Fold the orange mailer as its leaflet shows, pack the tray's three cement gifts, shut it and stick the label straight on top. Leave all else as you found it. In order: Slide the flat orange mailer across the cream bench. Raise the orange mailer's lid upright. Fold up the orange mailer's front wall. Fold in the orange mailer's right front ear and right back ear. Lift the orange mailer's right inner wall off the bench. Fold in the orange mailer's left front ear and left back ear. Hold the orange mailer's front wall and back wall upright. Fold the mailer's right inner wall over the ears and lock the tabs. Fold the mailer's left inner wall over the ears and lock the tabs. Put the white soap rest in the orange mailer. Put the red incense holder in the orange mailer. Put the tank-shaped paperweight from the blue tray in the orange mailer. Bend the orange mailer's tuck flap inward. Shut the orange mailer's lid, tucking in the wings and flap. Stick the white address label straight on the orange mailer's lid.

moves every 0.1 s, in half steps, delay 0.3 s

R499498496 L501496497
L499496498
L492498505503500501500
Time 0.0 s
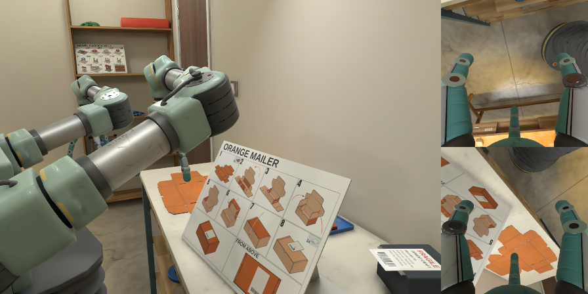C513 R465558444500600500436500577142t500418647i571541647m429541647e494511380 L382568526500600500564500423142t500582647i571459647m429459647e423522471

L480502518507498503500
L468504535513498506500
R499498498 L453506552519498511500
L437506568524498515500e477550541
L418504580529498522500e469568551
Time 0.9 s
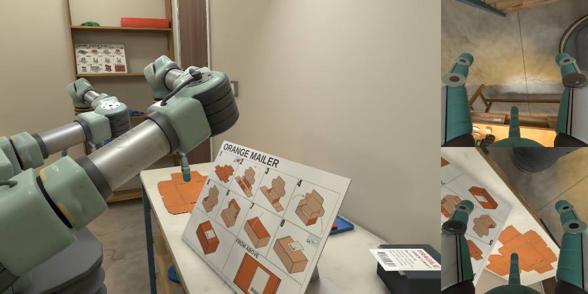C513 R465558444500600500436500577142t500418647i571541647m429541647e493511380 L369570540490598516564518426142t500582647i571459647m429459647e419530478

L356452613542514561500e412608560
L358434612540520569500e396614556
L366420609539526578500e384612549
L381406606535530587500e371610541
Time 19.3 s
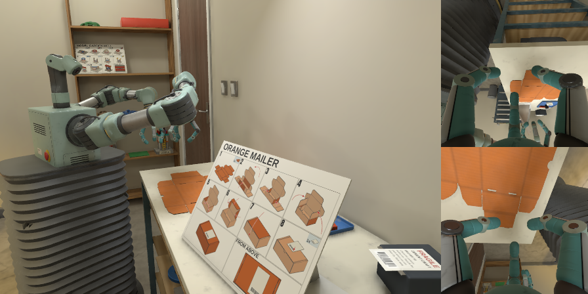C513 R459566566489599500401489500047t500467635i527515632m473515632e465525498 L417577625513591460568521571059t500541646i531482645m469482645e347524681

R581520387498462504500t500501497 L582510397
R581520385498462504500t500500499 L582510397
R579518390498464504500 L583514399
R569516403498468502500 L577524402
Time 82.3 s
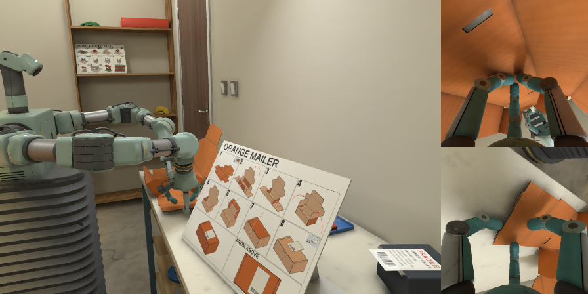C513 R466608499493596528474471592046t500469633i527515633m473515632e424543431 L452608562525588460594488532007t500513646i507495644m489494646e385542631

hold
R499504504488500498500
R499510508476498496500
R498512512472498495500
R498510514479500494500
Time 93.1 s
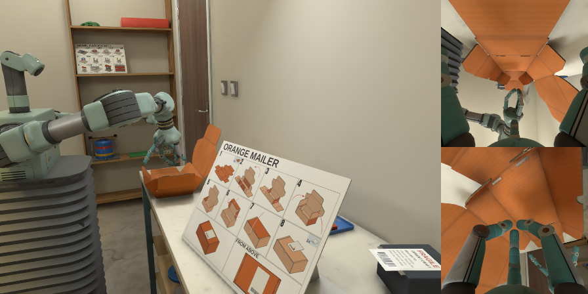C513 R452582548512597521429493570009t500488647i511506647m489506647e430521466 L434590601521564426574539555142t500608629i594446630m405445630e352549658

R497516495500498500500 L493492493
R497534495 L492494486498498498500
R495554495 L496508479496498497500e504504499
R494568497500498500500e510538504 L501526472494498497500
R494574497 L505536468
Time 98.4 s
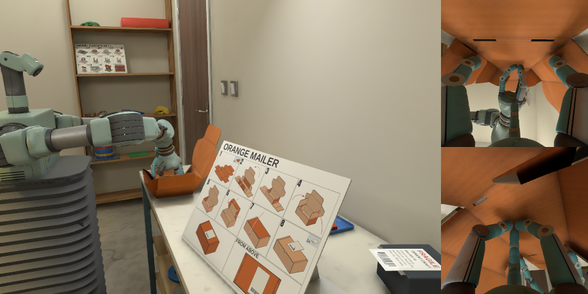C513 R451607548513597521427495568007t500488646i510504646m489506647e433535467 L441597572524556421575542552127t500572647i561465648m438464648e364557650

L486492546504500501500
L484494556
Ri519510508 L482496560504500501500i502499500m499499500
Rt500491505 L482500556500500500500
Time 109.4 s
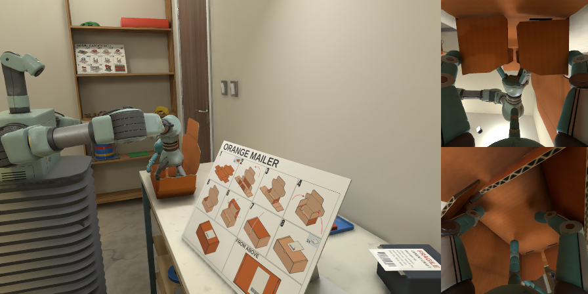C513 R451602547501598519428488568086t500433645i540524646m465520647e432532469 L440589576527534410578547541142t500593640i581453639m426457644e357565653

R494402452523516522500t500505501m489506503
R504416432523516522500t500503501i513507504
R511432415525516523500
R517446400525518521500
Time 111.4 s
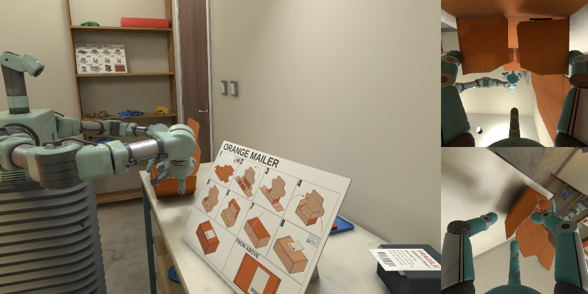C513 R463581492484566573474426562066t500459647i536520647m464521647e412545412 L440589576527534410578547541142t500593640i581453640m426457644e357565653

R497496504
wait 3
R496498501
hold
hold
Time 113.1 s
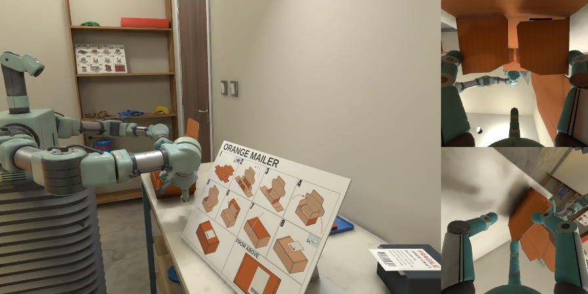C513 R465588492481562576475422557066t500459647i536520647m464521647e414550414 L440589576527534410578547541142t500593640i581453640m426457644e357565653

R477496549
R475482552498500500500
R476470557496500497500
R475466561495500495500
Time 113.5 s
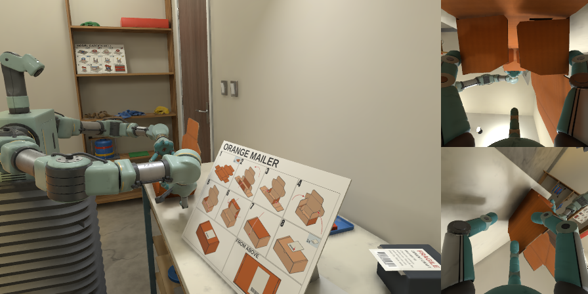C513 R463593497479558579477419554066t500459647i536520647m464521647e414554415 L440589576527534410578547541142t500593640i581453640m426457644e357565653

R474468567493500493500
R474474569491502492500
R474482569489502492500
R476490567489502494500e526478537
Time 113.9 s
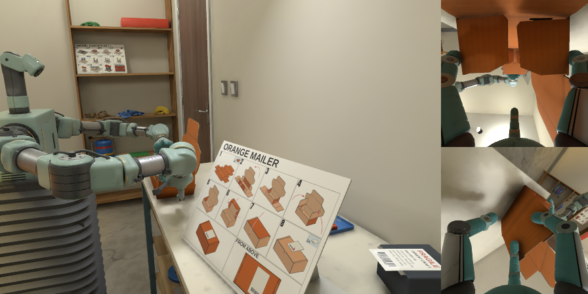C513 R460590506480560578476420555066t500459647i536520647m464520647e416552417 L440589576527534410578547541142t500593640i581453640m426457644e357565653

R477494563489500496500e525478541
R480498557489500496500i500501500e524482539
R482504548490502496500e520486536
R485508540492502497500
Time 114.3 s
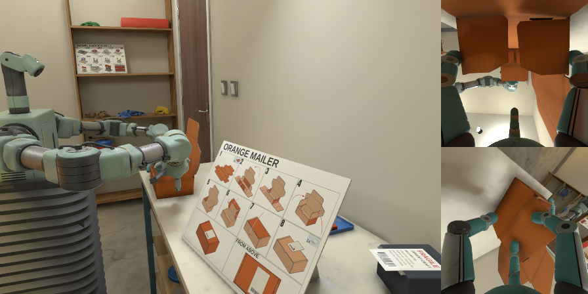C513 R456587518483565574473425560066t500459647i536520647m464520647e419549421 L440589576527534410578547541142t500593640i581453640m426457644e357565653

R486512536
R486514532
R489516529i501503501
R490516523
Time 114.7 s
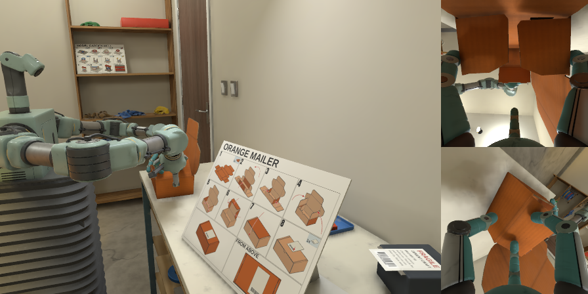C513 R453588526485570570472429564066t500459647i535519646m464520647e422546426 L440589576527534410578547542142t500594639i581453639m426457644e357565653

R493510515i501503501
R495506507
hold
Ri502499501
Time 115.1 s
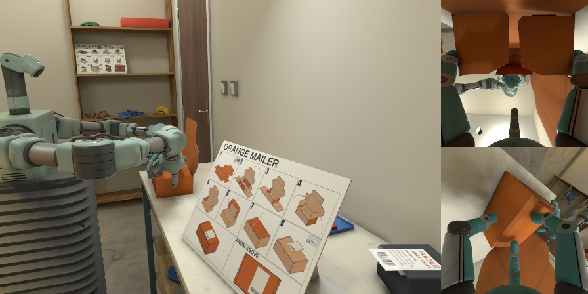C513 R452590531485570570472429565066t500459647i535521646m464520647e424546429 L440589576527534410578547542142t500595639i581453639m426457644e357565653

hold
hold
Ri502498500
hold
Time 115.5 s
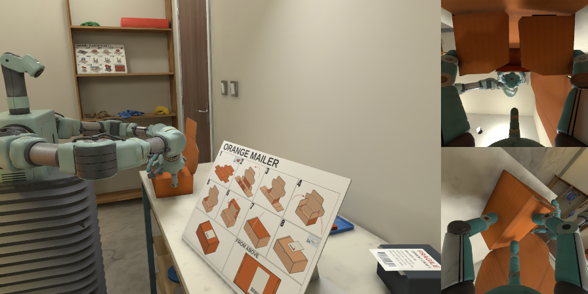C513 R451591532485570570472429565067t500459647i535523647m464520647e424547430 L440589576527534410578547542142t500595639i581453639m426457644e357565653

R496500501496500499500 Lt500491505i492506505m508505504
R493500505492502497500i502497500 Lt500482508i480513509m523513507
R492500509485502495500 Lt500471510i465522511m538522507
R492502513479504492500 Li470519509m530518504
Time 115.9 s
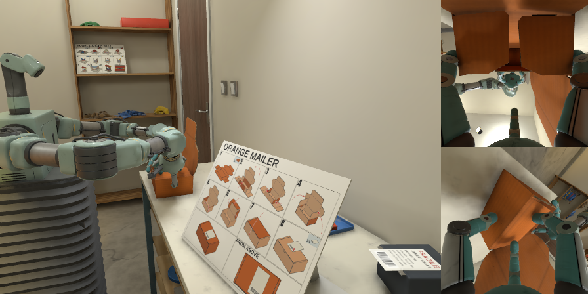C513 R451591532485570570472429565067t500459647i536522647m464520647e424547430 L440589576527534410578547541142t500595639i581453639m426457644e357565653

R494504513475504492500 Lt499482506i478517508m513508502
R496508513473504491500 Lt499489504i488515506m493496500
R498510512475504492500 Lt499494503i493513505m483490499
R498512510479502492500 Lt499496502i497510504m481489498
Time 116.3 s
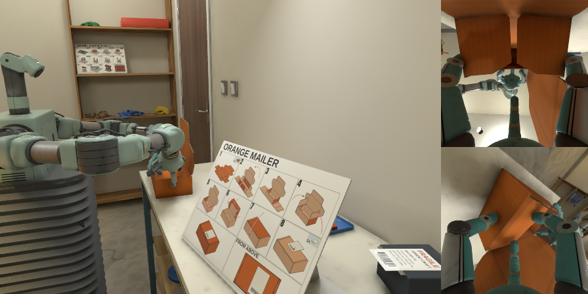C513 R451591533487575565472434570067t500458647i536521646m464520647e425543432 L440589576527534410578546542130t500585644i572454643m458476652e357565653

R499512506485502493500i500496501 Lt499496502i499508503m484490497
Rt500502500 Lt499496502i500505502m488493497
Lt499496502i499504502m491494497
R498502500498500498500 Lt499497501i498503501m493496497
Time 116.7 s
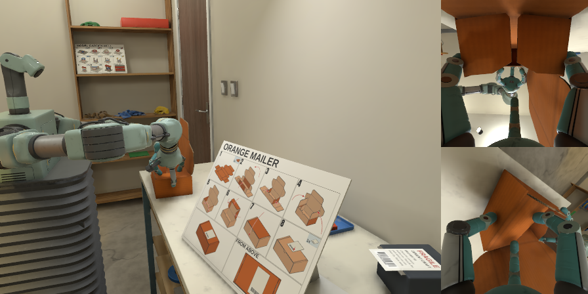C513 R450592534492584554471446579068t500458647i537522646m464520647e427537438 L440589576528534410578546542142t500589643i575455643m446469652e357565653

Ri498497500 Li498502501m495497497
Rt500502500 Lt500498501m496498498
R498504500498500500500t500501500i495497500m504498500 Li498501501m497498499
R500510500490500496500m505498500
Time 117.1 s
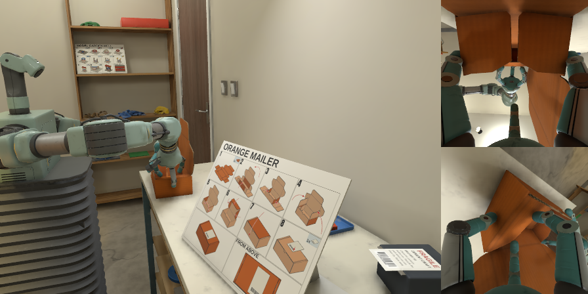C513 R451593535493586551470450581068t500458647i538521647m464520647e427536440 L440589576527534410578547542142t500590642i578456642m434462648e357565653

R500520500481502495500i495498500m505498500 Lm498499499
R500526500473502493500i495497500m505497500 Lt500498501
R500528500469504493500i495496500m505497500
R500528500467504492500t500499500
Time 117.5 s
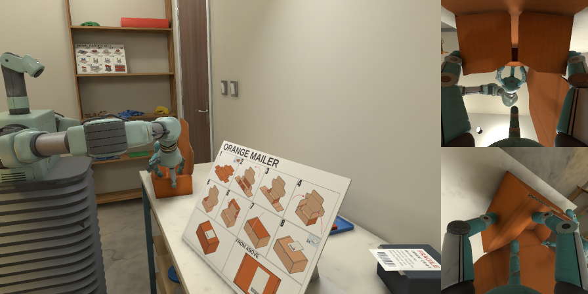C513 R451593535494587549470451582065t500458647i536521647m467519647e428535441 L440589576527534410578547541142t500590642i578455642m429459646e357565653

R500528500467504492500t500499500i496496500m505497500
R500528498467502492500i495496500m505497500
R500526498469502493500i495496500m502499500 Li499501501
R501514496475502494500i495496500m499500500
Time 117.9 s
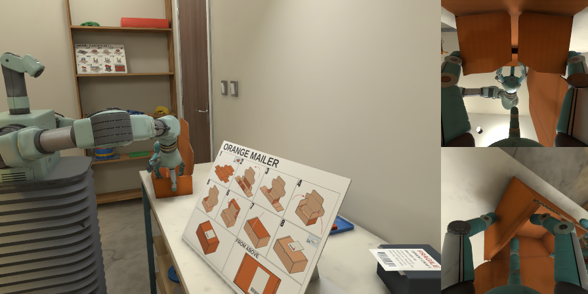C513 R451598535498594535470466589058t500458647i531520647m472516647e429531449 L440589576527534410578547541142t500590642i578455642m428459646e357565653

R501504496484502497500i495496500
R501496492490502498500i495495499
R501492492494500499500i495495499
R499490492494500499500i495495499
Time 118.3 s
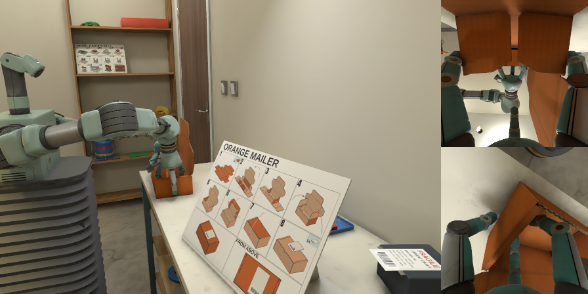C513 R451603535502598517470484594052t500458647i527517647m475515647e430527459 L440589576527534410578547541142t500590642i578455642m428458646e357565653

R499490492494500499500i496496500
R499490492494500499500i496496500
R501490492494500499500i496496500
R501490494498500500500i495496500 Lt500498501i497502502m497498498
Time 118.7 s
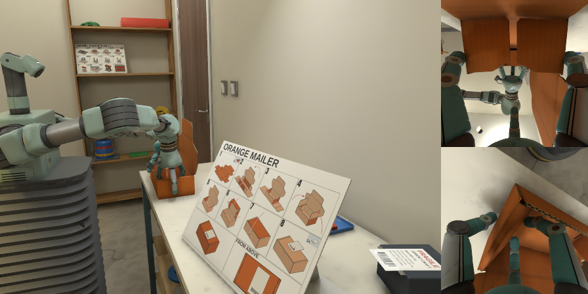C513 R452602533502599512471489595049t500458647i521514647m474515647e430525461 L440589576527534410578547541142t500589642i578455642m428458646e357565653

R499490496502500500500i495496499 Li498501501m496498498
R499490496506500503500i494495499
R499488496508500503500t500501500i494495499
R499488496508500503500
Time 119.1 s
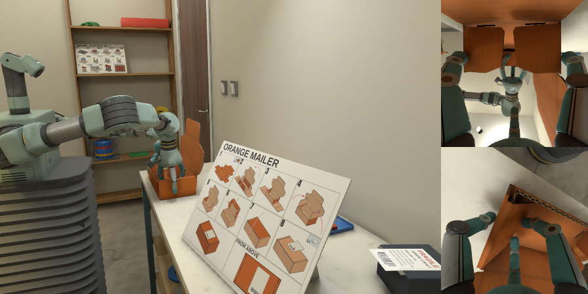C513 R452601532503600509471492595047t500456647i518512648m474515647e430524462 L440589576527534410578547541142t500588643i577456643m428458645e357565653

R499488496508498501500i495496499
R498490498508498501500i495495499
R498490498i495496499
R498492498504500501500i495496499
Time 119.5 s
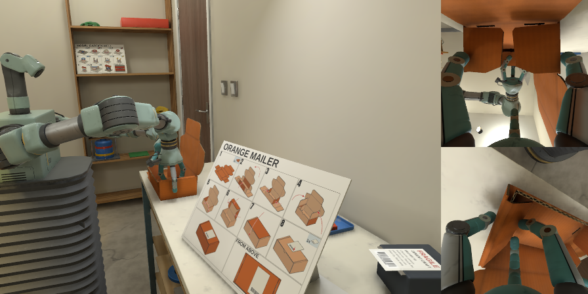C513 R452600532501599513471488595044t500456647i512509647m474515647e430524459 L440589576527534410578547541142t500588643i576457643m425457644e357565653

Ri495496499
Rt500506499i494495496m507496498
Rt500518496i481488486m521488491
Rt500529491i472482474m531482481
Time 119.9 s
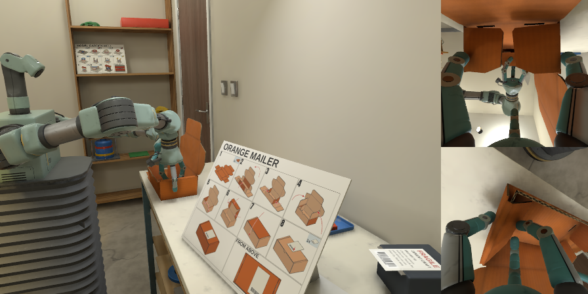C513 R452598532500599516470485594041t500455647i508506647m474515647e429525457 L440589576527534410578547541142t500588643i576457643m425457644e357565653

Rt500529489i474483473m528483480
Rt500526489i478486479m523486484
Rt500524491i480489483m518486487 Li499500501
hold
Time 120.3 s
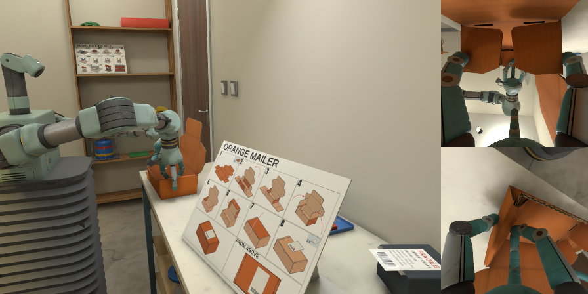C513 R452598532500599517470484594019t500466645i496498639m489507641e429525457 L440589576527534410578547541142t500587643i577456643m425457644e357565653

Ri482490483
Rt500525490i487489485m514484486 Li498500501
Ri490489486
hold
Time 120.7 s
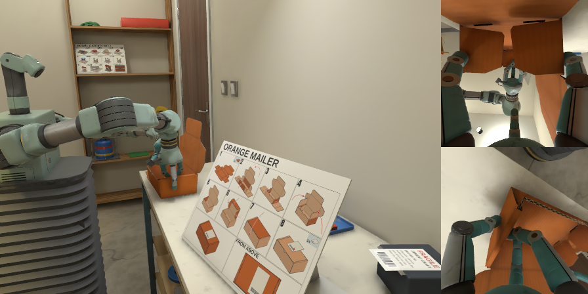C513 R452598532500599516470485594021t500468645i488495636m497509640e429525457 L440589576527534410578547541142t500588643i577456643m425457644e357565653

hold
R498496498504502501500
R498494498506502503500
R498490498508502503500i490488486
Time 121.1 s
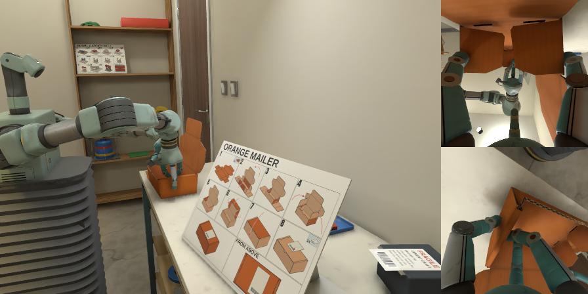C513 R452598532500599516469485594021t500468645i486495636m499509640e429525457 L440589576527534410578547541142t500588643i576456643m425457644e357565653

R498488498510502504500
R498488498510502502500i488490485 Li498501501
R498490498510502502500t500524490
Ri488490484
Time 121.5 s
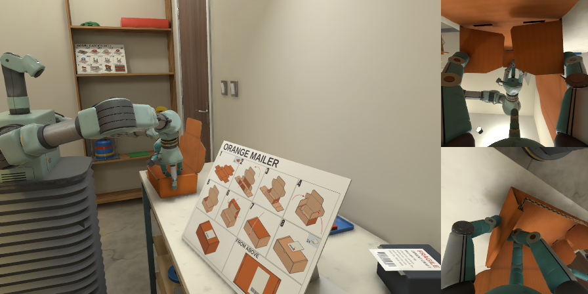C513 R452598532499598519469482593021t500468645i486495636m499509640e429525456 L440589576527534410578547541142t500588643i576456643m425457644e357565653

hold
hold
hold
R498500500498504500500
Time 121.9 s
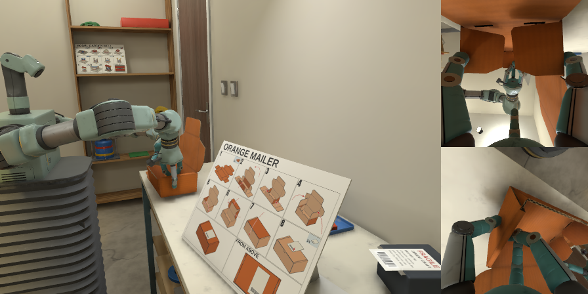C513 R452597532498597523469478593021t500468645i486495636m499509640e429526453 L440589576527534410578547541142t500588643i576456644m425457644e357565653

R498504500494504499500
R498510502488504498500
R497514504485502495500
R497516504481502495500 Li499500500
R498516502481504493500i488490485
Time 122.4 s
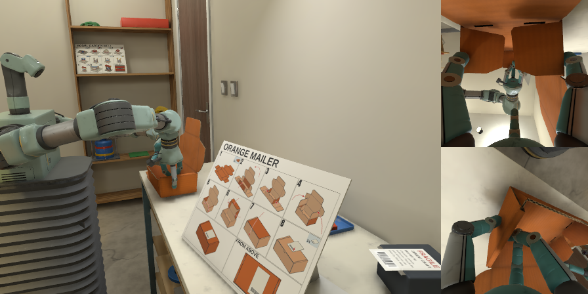C513 R452597532499598521470479593021t500468645i486495636m499509640e429526454 L440589576527534410578547541142t500588643i576456644m425457644e357565653

R498518502481504495500i489490486
R498520502481504493500
R498524502479504494500i491491489
R500528502481504495500 Lt500499501
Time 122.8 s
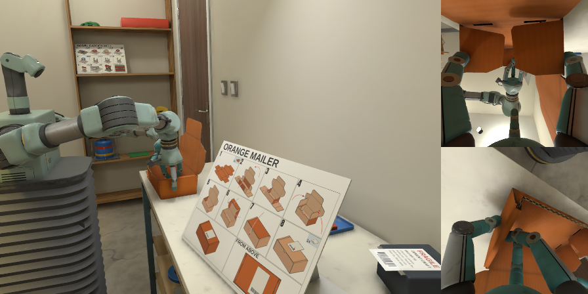C513 R452600532502599511469490595021t500468645i485495634m500508639e430524460 L440589576527534410578547541142t500588643i576457643m425457644e357565653

R498528502482504497500i495491492
R498528500486504498500i496492493m511488488
Ri498492496 Li499499501
Rt500523492i500493499 Lt500498501
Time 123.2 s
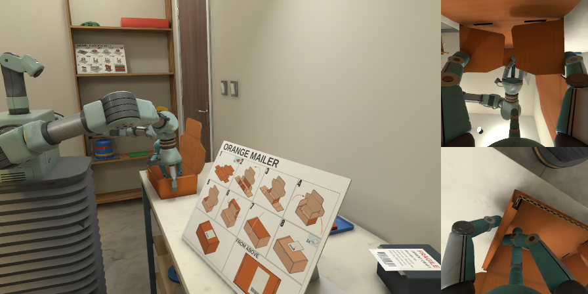C513 R452601532507600500470502595023t500468644i480494630m500506639e430522468 L440588576527534410579546541142t500588643i576457643m425457644e357565653

Ri500493498
R498514498
hold
Li498499500
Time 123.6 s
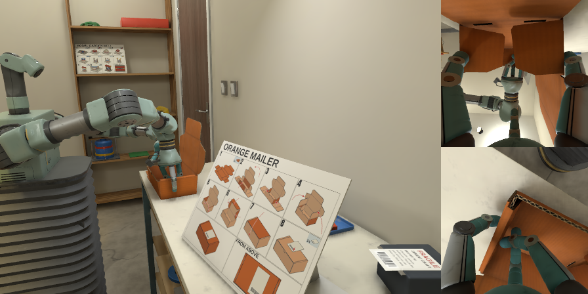C513 R452603532509599493470510595023t500468644i477494627m500503638e429521472 L440589576527534410578546541142t500588644i576457644m425457644e357565653

Lt500498500
L498498498t500506495i505495495m493496495
R498510500 L496498501t500517486i515489487m486492489
L493498507t500523480i523485480m481489485
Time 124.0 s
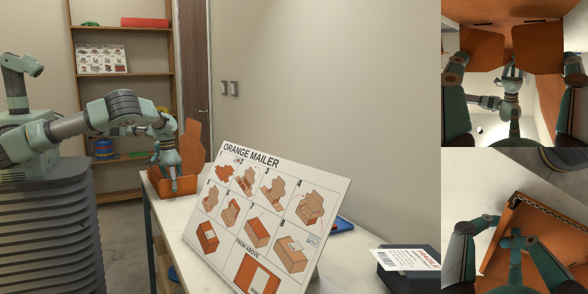C513 R452603532509599492470510595023t500469644i477494627m500503638e429521472 L440589576527534410578546541142t500588644i576457644m425457644e357565653

R498506498 L492498513t500516487i520488483
L494498513t500508493i508496493
R497500495t500512496i503496502 L498496510t500504498i502500499
R497498495 L503496507t500502498
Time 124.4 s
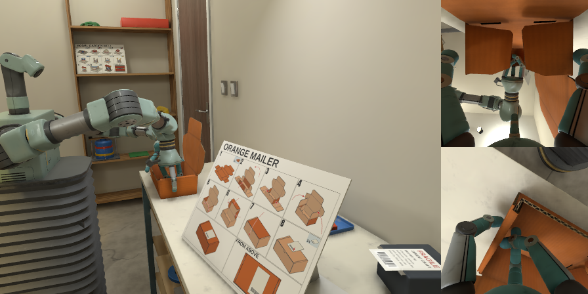C513 R452603533509599493470510595021t500472643i476494626m500503637e429521473 L439589577527534410578546541142t500604631i589447633m413450635e357565653

L510494504t500502499
Rt500512495i502497501m509491490 L512494500
L513494498
Ri502497500 L513494498500498500500
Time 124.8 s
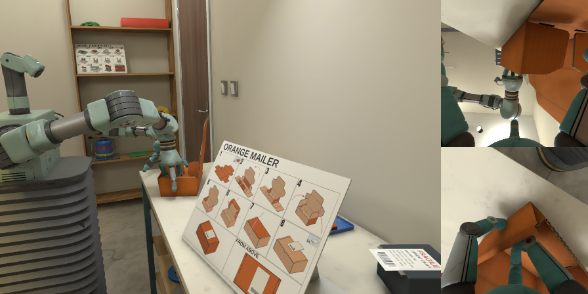C513 R452604533508599493471509595019t500478642i475491625m501503637e430521472 L439589579527534410578547541142t500609627i596444628m406446630e356565654

L511494498
hold
L502496498
hold
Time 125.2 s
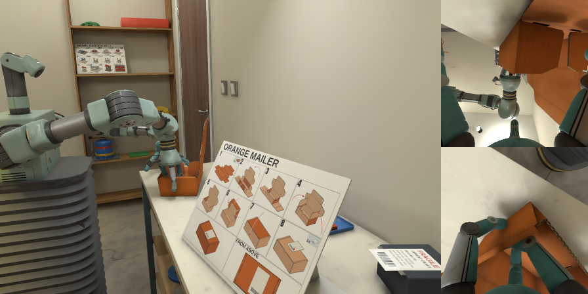C513 R452604533508599493471509595019t500478642i474492625m501504637e430521472 L441588580527534410578547541142t500610627i596444628m406446630e357565653

R498500498
hold
hold
hold
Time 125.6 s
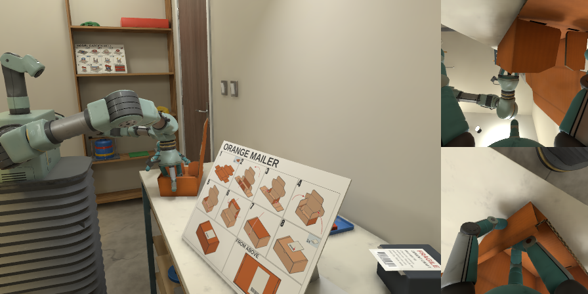C513 R452604532508599493471509595019t500478642i474492625m501504637e430521472 L442588580528534410578547542142t500610627i596444628m406446630e358565653

hold
L497496495
hold
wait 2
Rt500507498i505504508m492505507
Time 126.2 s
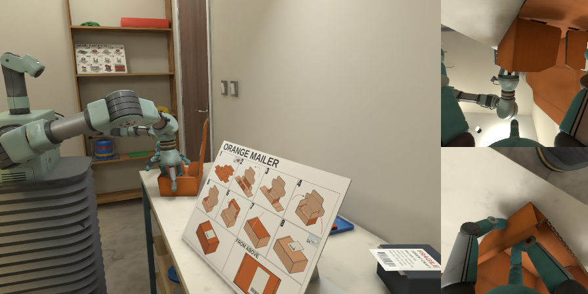C513 R452604532508599493471509595019t500478642i474492625m501504637e430521472 L442588579528534410578547542142t500610627i596444628m406446630e358565653

Rt501500500i513509514m488507506
Ri515506514m486506507
Ri519500514m486505504
Ri522498512m490503502
Ri522498511m495501501
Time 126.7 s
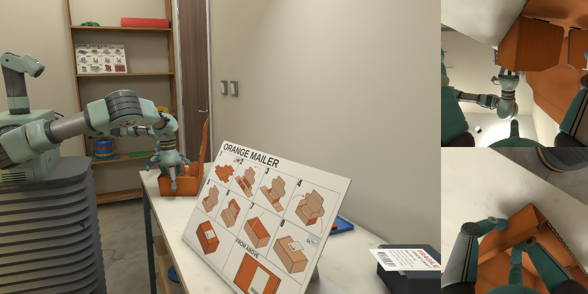C513 R452603532508599493471509595020t500479642i476496629m496508642e430521472 L442588579528534410578547542142t500610627i596444628m406446630e358565653

Ri523498510m499500500
Ri522500509m501499500
hold
hold
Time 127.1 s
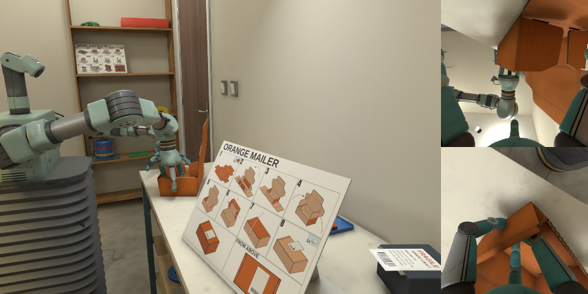C513 R452604533508599493471509595018t500476643i494499643m483513645e430521472 L442588579528534410578547542142t500610627i596444628m406446630e358565653

hold
L510496502500506500500
L524496504500514500500
L543496510502524500500
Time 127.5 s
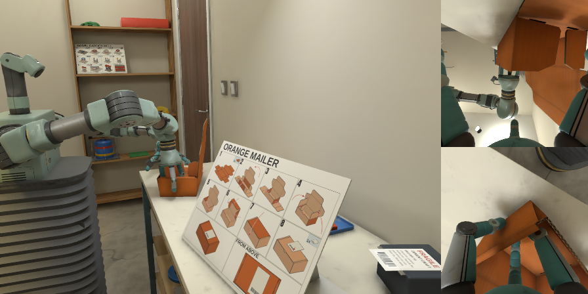C513 R452604533508599493472509595020t500475643i508503650m484512645e430521472 L442588579528534410578547542142t500610627i596444628m406446630e358565653

L555498512502532500500
L557498512500532500500
L553496509500530500500
L548496506500526500500
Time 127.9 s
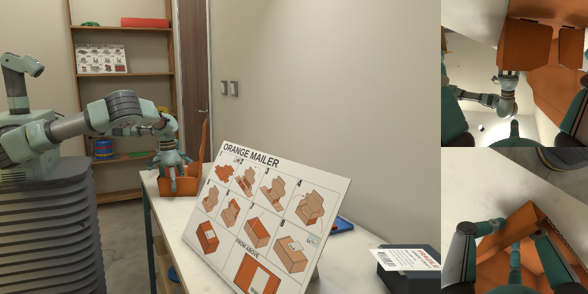C513 R452604532508599493472509596020t500475643i509503651m484512645e430522472 L445588580522534409580547537142t500610627i596444628m406446630e363565650

L539496499500522500500
L529494487500516500500
L515494474500510500500
L504496466
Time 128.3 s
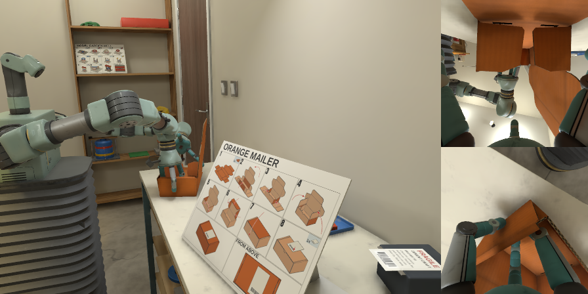C513 R452604532507599493472509596021t500475643i509503651m484512645e430521472 L455588583505534406586547522142t500610627i596444628m406446630e381561635

L496500467
L492500474
hold
L493498493
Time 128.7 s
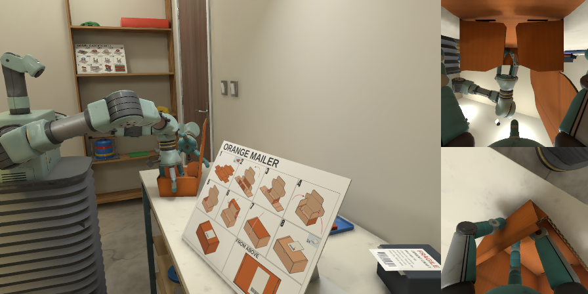C513 R452604532507600493472508596021t500475643i510503651m484512645e430521472 L459588580498534406587547515142t500610627i596444628m406446630e391559621

L495498495
hold
hold
Lt500497502i497502502m503501502
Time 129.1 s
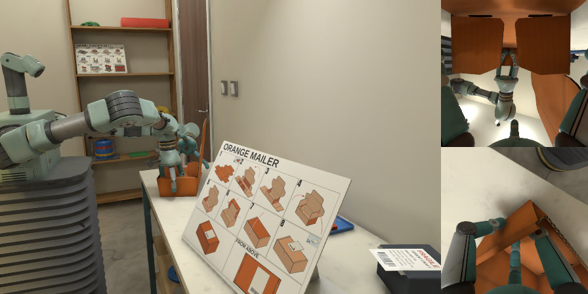C513 R452604532508599493472508595021t500475643i510503651m484512645e430521472 L459588577498534406587547515142t500610627i596444628m406446630e390560622

Lt500488509i489507508m511506508
Lt500488510i489507508m511507509
Lt500488509i489506508m510506508
Lt500488508i502499498m507504505
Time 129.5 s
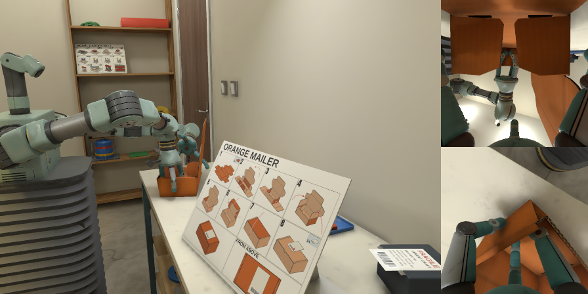C513 R452604532507600493472508595021t500475643i510503651m484512645e430521472 L459588577498534406587547515142t500608628i594446630m407446631e390560622

Lt500490507m507504505
Lt500500499i495503504m505503503
Lt500494502i475514513m518511508
Lt500483505i460523516m533519509
